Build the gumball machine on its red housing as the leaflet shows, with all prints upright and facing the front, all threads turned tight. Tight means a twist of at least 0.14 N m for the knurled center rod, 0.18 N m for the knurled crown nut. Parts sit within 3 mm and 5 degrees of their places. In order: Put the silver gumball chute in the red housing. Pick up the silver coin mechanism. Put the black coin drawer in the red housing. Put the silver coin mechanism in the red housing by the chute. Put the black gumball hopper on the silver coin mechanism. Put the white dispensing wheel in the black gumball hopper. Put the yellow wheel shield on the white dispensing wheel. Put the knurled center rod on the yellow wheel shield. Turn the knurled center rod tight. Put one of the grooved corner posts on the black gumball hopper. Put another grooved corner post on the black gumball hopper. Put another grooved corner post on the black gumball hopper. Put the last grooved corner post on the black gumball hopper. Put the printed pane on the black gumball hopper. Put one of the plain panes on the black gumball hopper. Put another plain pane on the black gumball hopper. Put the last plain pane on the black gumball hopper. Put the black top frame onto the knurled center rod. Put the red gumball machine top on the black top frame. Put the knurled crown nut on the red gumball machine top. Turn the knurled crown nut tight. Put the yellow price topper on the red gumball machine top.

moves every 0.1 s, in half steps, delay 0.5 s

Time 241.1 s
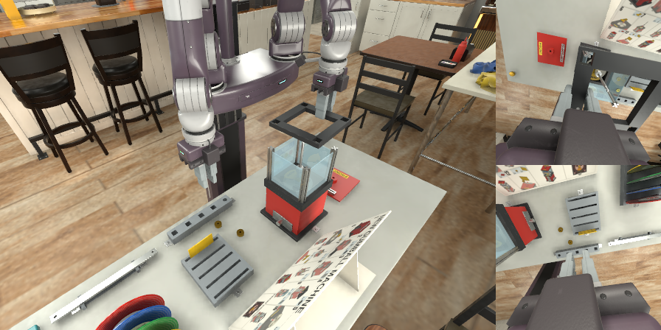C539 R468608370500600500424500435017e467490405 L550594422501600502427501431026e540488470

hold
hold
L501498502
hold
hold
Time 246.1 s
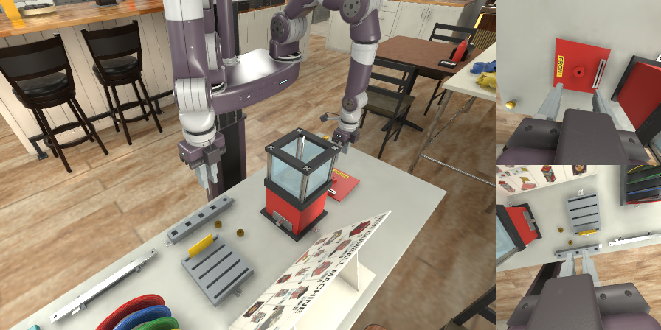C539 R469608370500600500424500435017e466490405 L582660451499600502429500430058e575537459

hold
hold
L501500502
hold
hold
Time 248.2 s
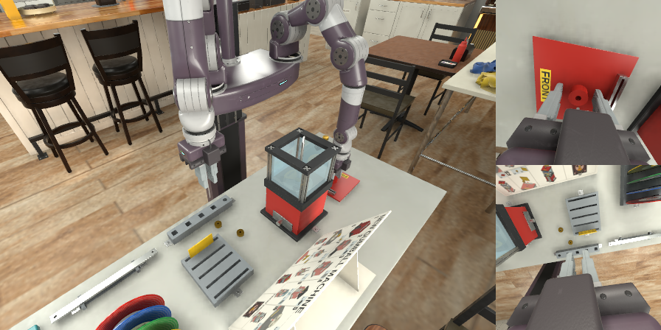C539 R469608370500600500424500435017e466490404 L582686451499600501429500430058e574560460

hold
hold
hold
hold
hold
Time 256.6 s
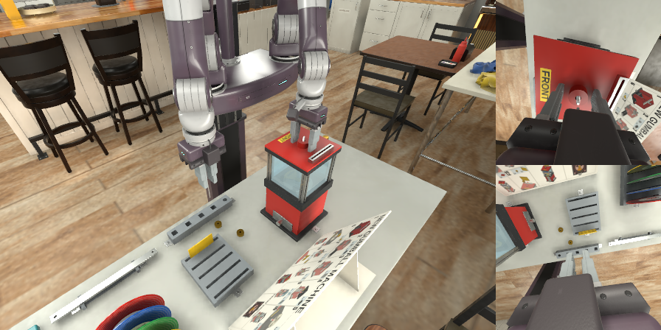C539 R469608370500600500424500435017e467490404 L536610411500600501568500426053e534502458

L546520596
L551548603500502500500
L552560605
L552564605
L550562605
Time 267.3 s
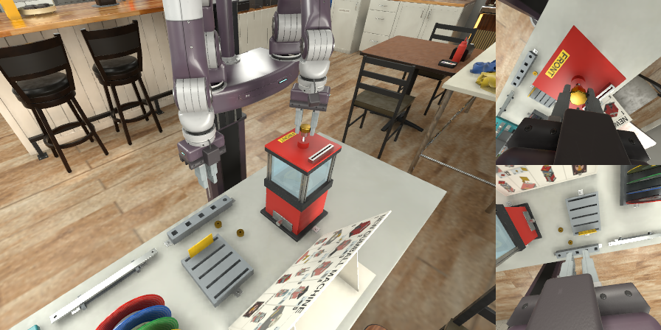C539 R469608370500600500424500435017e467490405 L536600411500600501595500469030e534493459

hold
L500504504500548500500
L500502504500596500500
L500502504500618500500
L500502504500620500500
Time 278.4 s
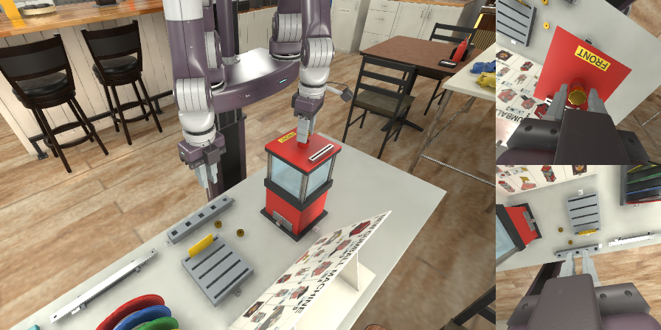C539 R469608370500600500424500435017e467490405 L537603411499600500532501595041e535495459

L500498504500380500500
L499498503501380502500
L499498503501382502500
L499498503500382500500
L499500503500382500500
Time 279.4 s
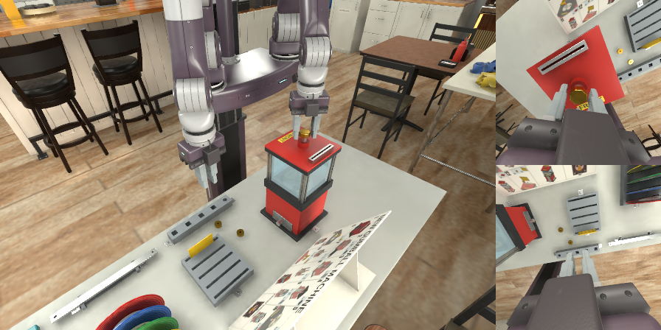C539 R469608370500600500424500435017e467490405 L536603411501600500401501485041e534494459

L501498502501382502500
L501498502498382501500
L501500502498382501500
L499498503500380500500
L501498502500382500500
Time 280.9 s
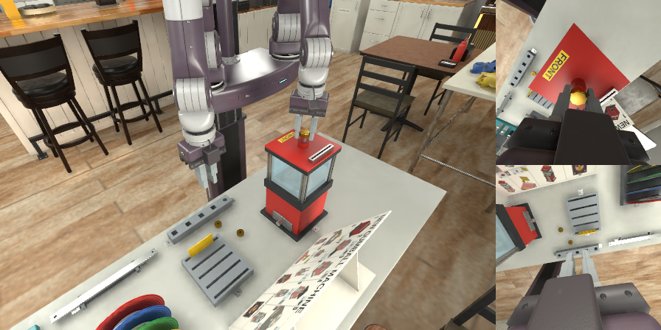C539 R469608370500600500424500435017e467490405 L536603411500600501595500469030e534495458

L500498504499620498500
L500498504499620498500
L500498506499620498500
L500498506500618500500
L500498506500618500500
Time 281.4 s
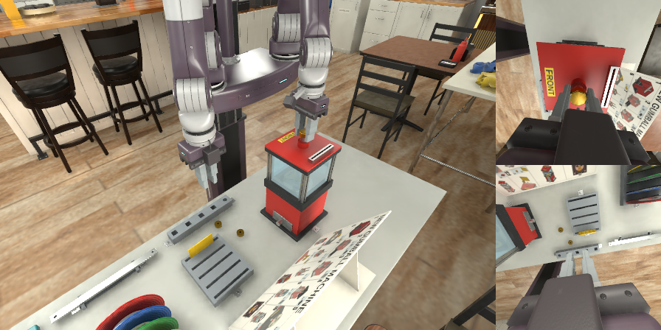C539 R469608370500600500424500435017e467490405 L536603411500600501548501412030e534495458

L500498506500618500500
L500498506499618498500
L500498506499620498500
L502498506501618497500
L502498506501618497500
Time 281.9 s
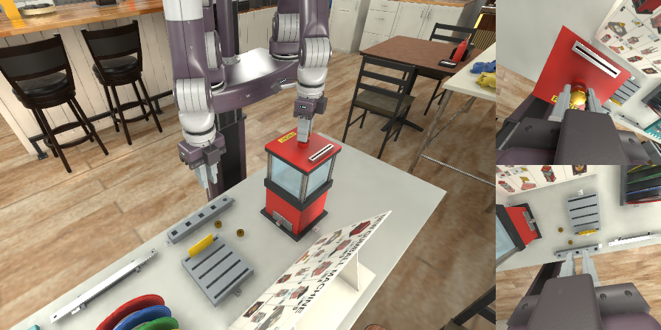C539 R469608370500600500424500435017e466490405 L536603411501600500437500423030e534495459

L502498506501618497500
L502498506501620497500
L502498506499618498500
L504498505499618498500
L504498505499618496500
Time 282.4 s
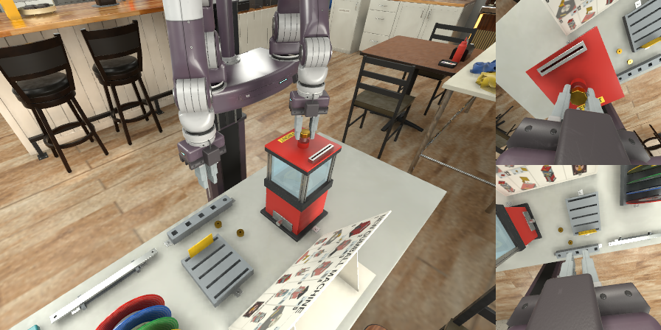C539 R469608370500600500424500435017e466490405 L536603411500600499402500518030e534494459

L503498503499618496500
L503498503497620499500
L501498504497618499500
L501498504497618499500
L501498504497618499500
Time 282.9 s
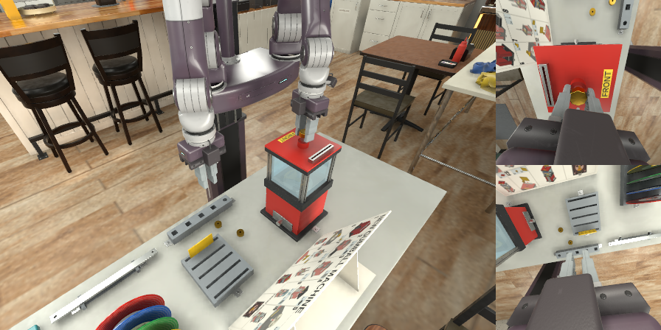C539 R468608370500600500424500435017e467490405 L536603411499600500470500595030e535495459

L501498504500612500500
L501498504500572500500
hold
hold
hold
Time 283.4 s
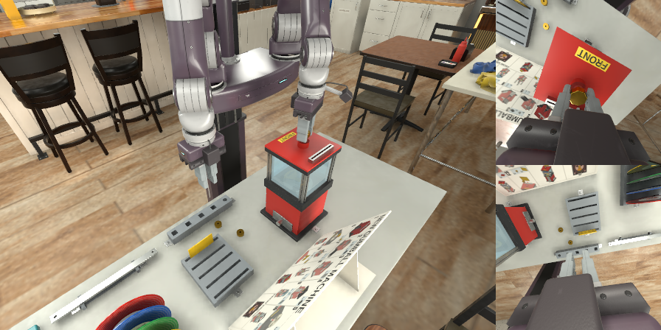C539 R469608370500600500424500435017e467490405 L536603411499600500570500572030e535495459

L501498504500500500511
hold
hold
hold
L501498502498474501500
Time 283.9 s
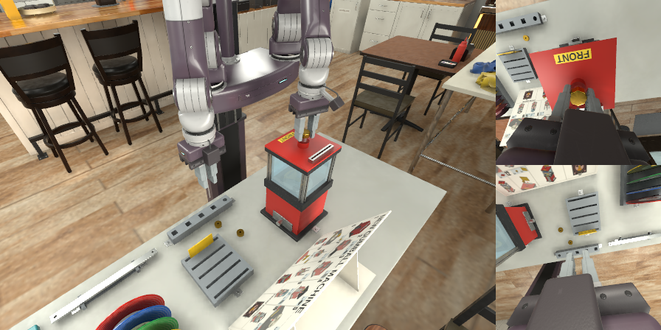C539 R469608370500600500424500435017e467490405 L536603411499600501593500537030e534495458

L501498502498428501500
L501498504500394500500
L501500504500382500500
L500500504500382500500
L500498504501380502500
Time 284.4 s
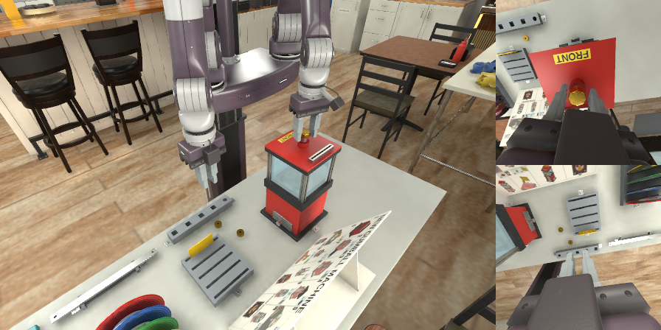C539 R469608370500600500424500435017e467490405 L536603411499600501593500538041e535495458

L500498504501380502500
L500498504500382500500
L500498504500382500500
L500498504500382500500
L500500504500382500500
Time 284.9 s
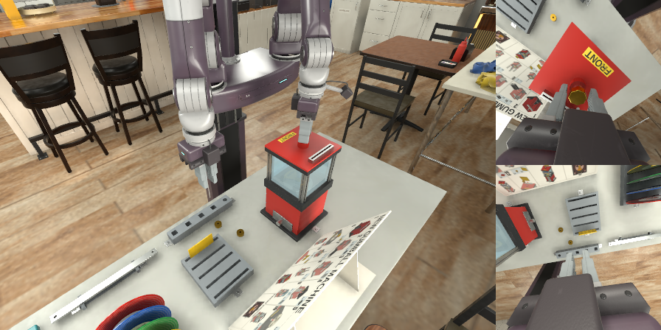C539 R469608370500600500424500435017e467490405 L536603411499600500511500599041e535495459

L500500504500382500500
L500498504499382503500
L499498503499380503500
L499498503500380500500
L499498503500382500500
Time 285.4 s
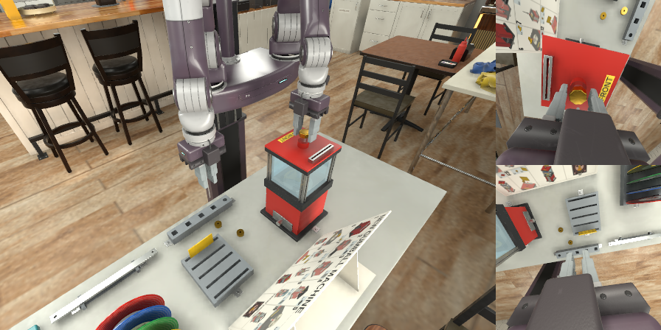C539 R469608370500600500424500435017e467490405 L536603411500600499418501557041e534495459

L499498503500382500500
L499498503499382503500
L499498503498380501500
L501498502500382500500
L501498502500382500500
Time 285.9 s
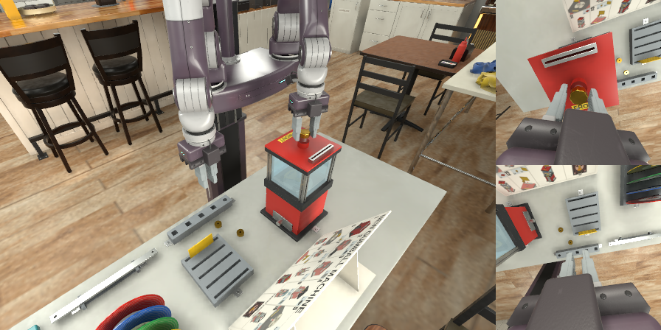C539 R469608370500600500424500435017e467490405 L536603411501600500407501464041e534495459

L500498500498380501500
L501498502498380501500
L501498502499382503500
L501498502498382501500
L501498502500380500500
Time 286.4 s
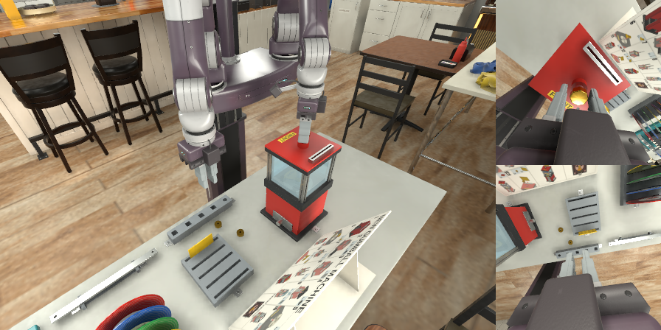C539 R469608370500600500424500435017e467490405 L536603411501600501497501400041e534495458

L501498502500406500460
L501498502500452500500
hold
hold
L500500504500528500500
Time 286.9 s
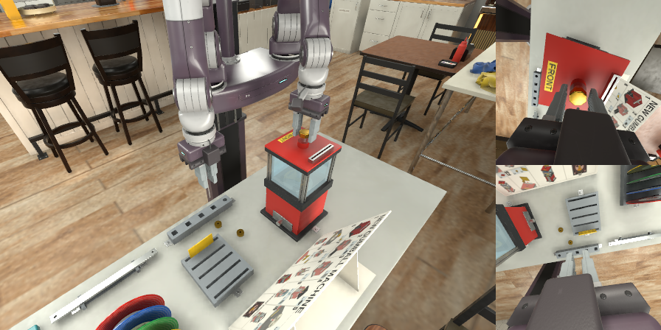C539 R469608370500600500424500435017e467490405 L536603411500600501581500442041e534495458

L500500504500572500500
L500500504500606500500
L500500504500618500500
L500500504500618500500
L500500504500618500500
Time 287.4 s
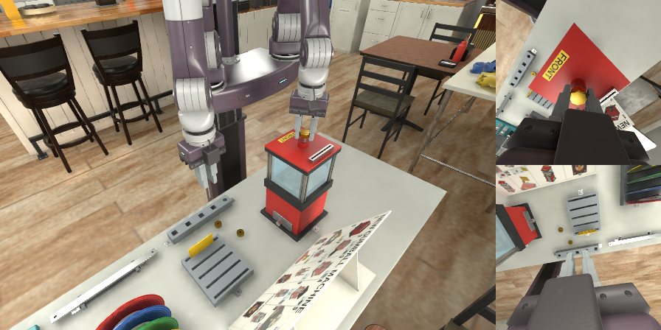C539 R469608370500600500424500435017e467490405 L536603411500600501593500464030e534495458

L500500504499620498500
L500500506499620498500
L500500506500620500500
L500500506500618500500
L500500506500620500500
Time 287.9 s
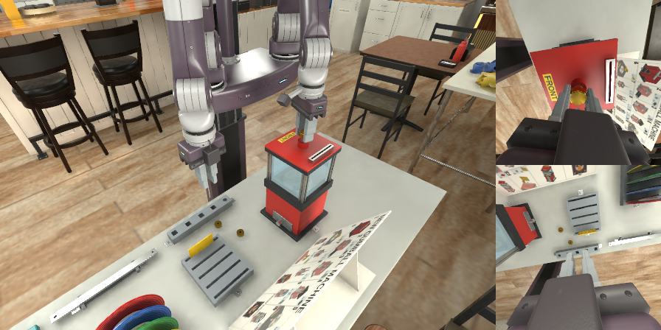C539 R469608370500600500424500435017e467490405 L536603411500600501518501402030e534495459

L500500506499620498500
L500500506499618498500
L502500506499618498500
L502500506502618499500
L502500506501620497500
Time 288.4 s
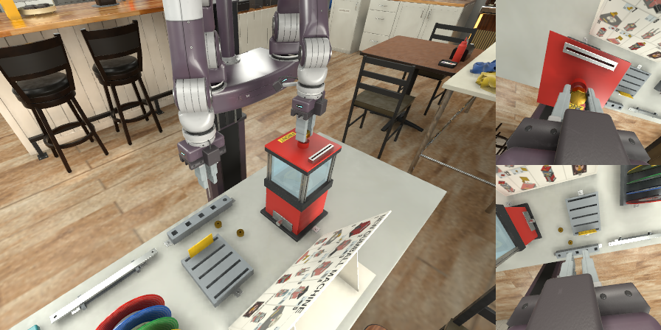C539 R469608370500600500424500435017e467490405 L536603411501600500422500438030e534495459

L502500506501620497500
L502500506499618498500
L502500506499618498500
L502500506499620496500
L503500503499620496500
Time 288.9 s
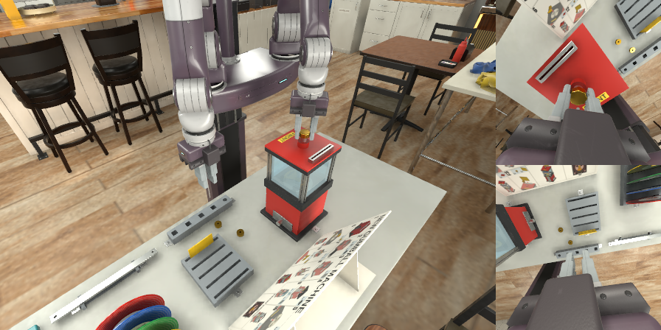C539 R468608370500600500424500435017e466490405 L536603411500600499408500540030e534495459

L503500503499618498500
L501500504497618499500
L501500504497618499500
L501500504497620499500
L501500504498618501500
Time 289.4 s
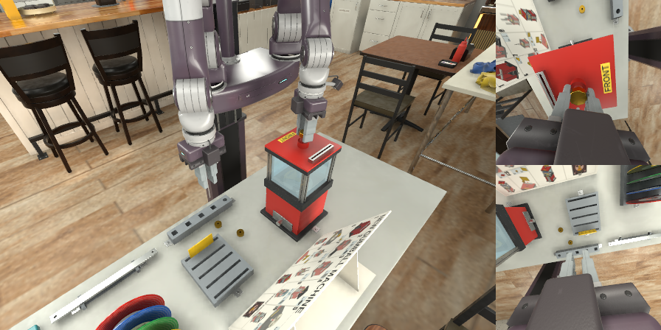C539 R469608370500600500424500435017e467490405 L536603411499600500481500598030e535495459

L501500504500592500500
L501500504500546500500
L501500504498514501500
hold
hold
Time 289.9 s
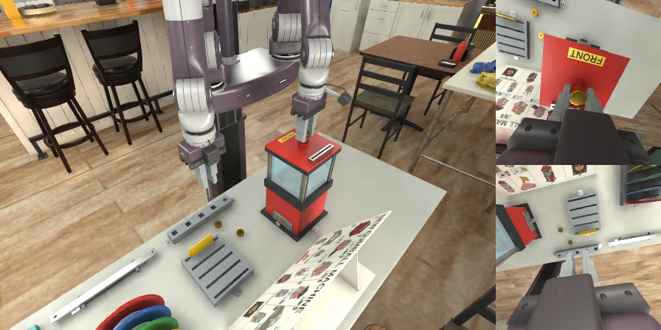C539 R469608370500600500424500435017e467490405 L536603411499600501584500555030e535495459

hold
L501500504500500500511
hold
hold
hold
L501496502498472501500
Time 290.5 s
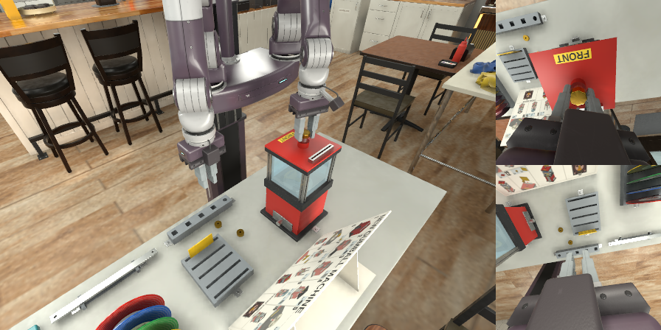C539 R468608370500600500424500435017e467490405 L536603411499600500593501536030e535495459

L501498502498426501500
L501498504500394500500
L501498504501382502500
L500498504501380502500
L500498504500378500500
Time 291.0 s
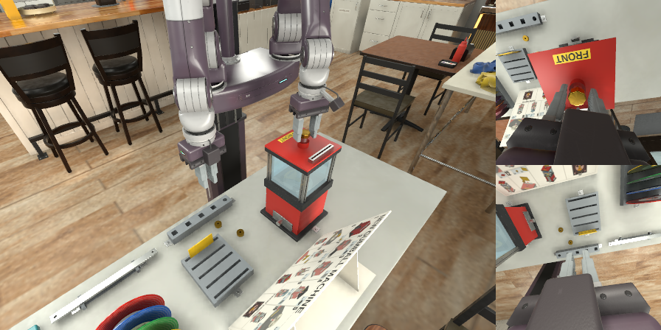C539 R469608370500600500424500435017e467490405 L536604411499600501593500536041e535496458

L500498504500378500500
L500498504500378500500
L500500504501380502500
L500500504501382502500
L500498504500380500500
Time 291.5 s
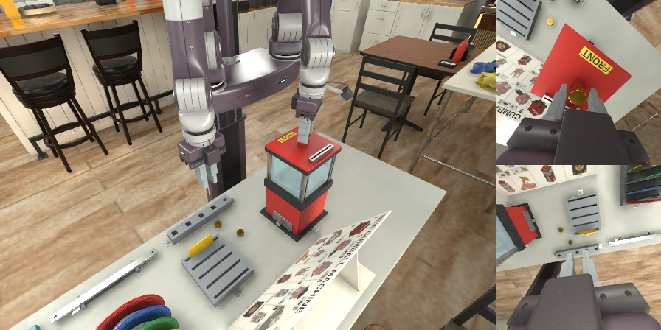C539 R469608370500600500424500435017e467490405 L537603411499600500521501598041e535495459

L500498504500378500500
L500498504500378500500
L499498503501380502500
L499498503498380501500
L499498503498380501500
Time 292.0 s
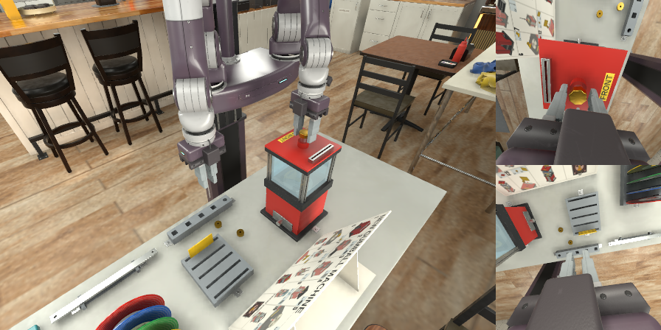C539 R469608370500600500424500435017e467490405 L536604411500600499423500564041e534495459

L499498503500382500500
L499498503501380502500
L499500503499378503500
L501500502498378501500
L501498502500380500500
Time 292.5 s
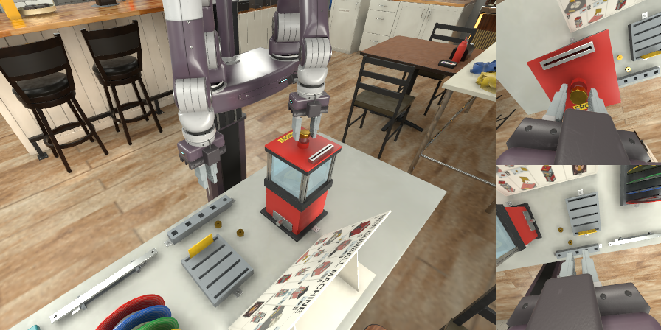C539 R469608370500600500424500435017e467490405 L536603411501600500405501470041e534495459

L500498500500380500500
L500498500498380501500
L501498502498380501500
L501498504500380500500
L501498504500380500500
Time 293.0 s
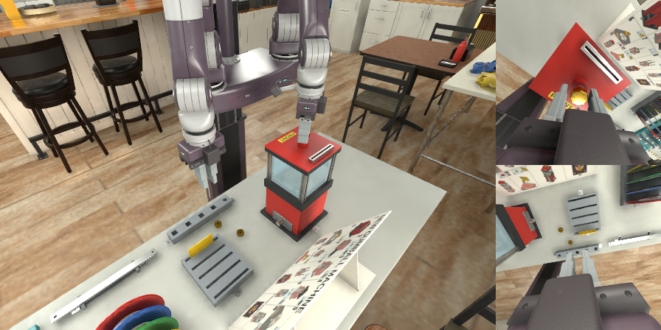C539 R469608370500600500424500435017e467490405 L536604411501600501493501400041e534495459

L501498502498406501460
L499498503498452501500
hold
hold
L501500504500526500500
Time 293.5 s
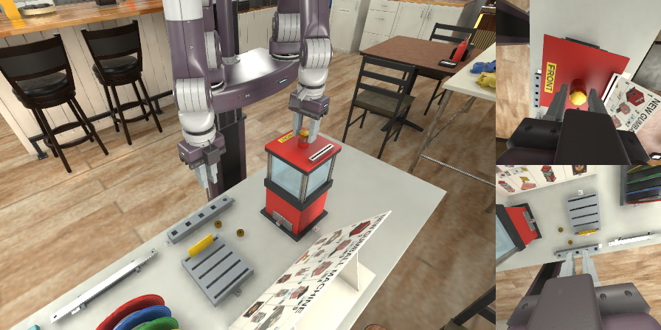C539 R469608370500600500424500435017e467490405 L536603411500600501579501438041e534496458

L500500504500570500500
L500500504500602500500
L500500504500612500500
L500500504500612500500
L500500504499614498500
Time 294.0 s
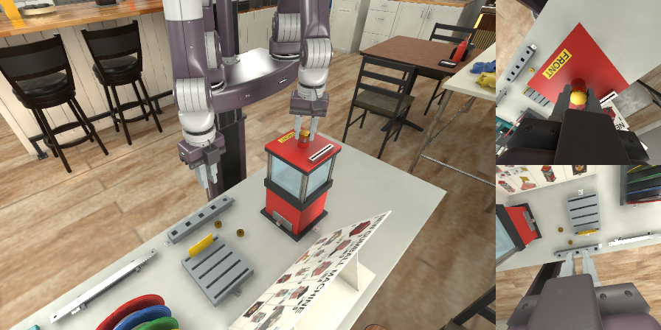C539 R469608370500600500424500435017e467490405 L536603411500600500597500476030e534495459

L500500504499614498500
L500500504499612498500
L500500506499612498500
L500500506499614498500
L500500506499614498500
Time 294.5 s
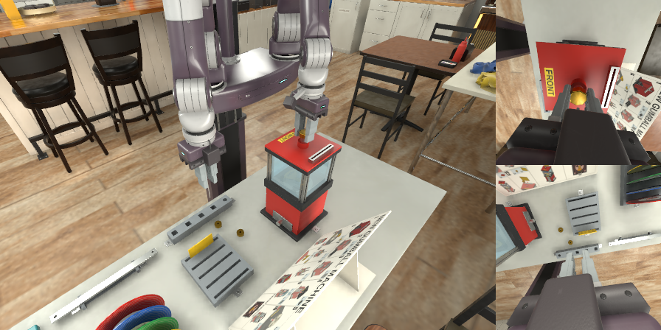C539 R469608370500600500424500435017e467490405 L536603411500600501549501413030e534495459

L500500506500612500500
L500500506500612500500
L500500506502614499500
L502500506501614497500
L502500506499614498500
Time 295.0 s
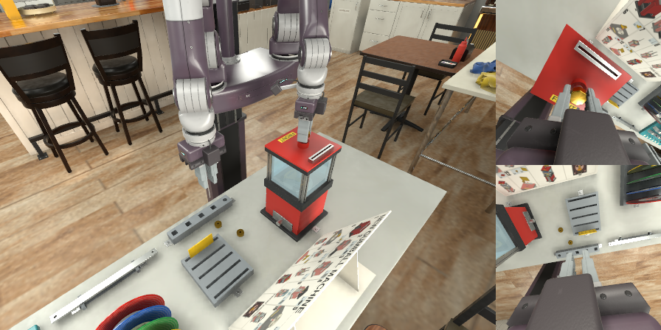C539 R469608370500600500424500435017e466490405 L536603411501600500450500413030e534495459

L502500506499612498500
L502500506501612497500
L502500506501614497500
L502500506499616498500
L504500505499616498500
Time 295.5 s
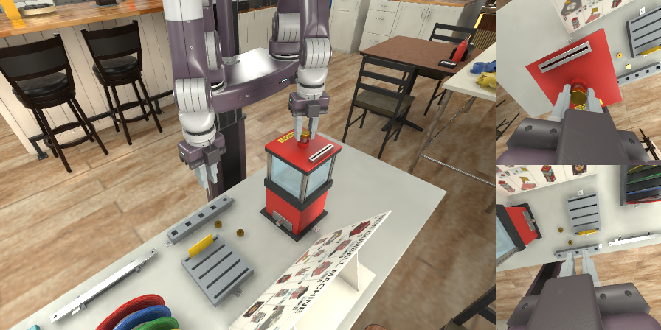C539 R469608370500600500424500435017e466490405 L536603411500600499400500508030e534495459

L504500505499614498500
L503500503499614496500
L501500504497614499500
L501500504497616499500
L501500504499616498500
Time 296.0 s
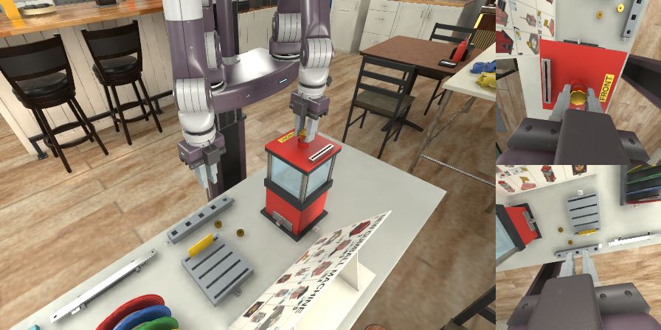C539 R469608370500600500424500435017e467490405 L536603411499600500454500589030e535495459

L501500504499614498500
L501500504500614500500
L501500504500592500500
L501500504500550500500
hold
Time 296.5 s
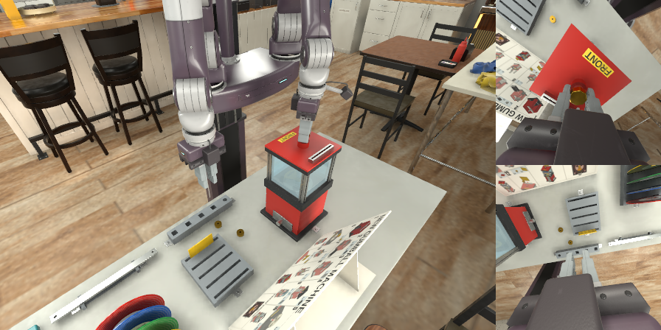C539 R469608370500600500424500435017e467490405 L536603411499600500543500590030e535495459

hold
hold
L501500504500502500520
hold
hold
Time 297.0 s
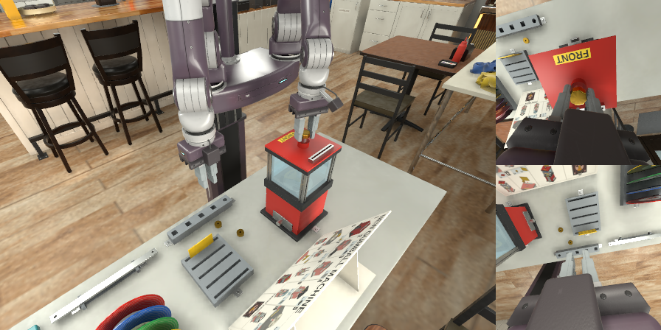C539 R469608370500600500424500435017e467490405 L536603411499600501595501531030e535496458

hold
hold
hold
R495516504500516500500 L501468504
R489538504500532500500 L505440509499498498500
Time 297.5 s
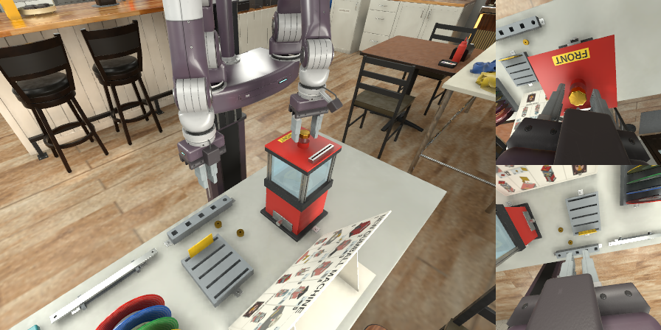C539 R469608370500600500424500435017e467490405 L536604411499600501595501530050e535496458

R484558504500550500500 L524432525499482498500
R481570505500560500500 L548444548499464498500
R479576506498566501500 L574470573500446500500
R479576506498568501500 L590496588500434500500
R478578504498570501500 L598510596502428499500
R476580505498570501500 L600512597502428499500
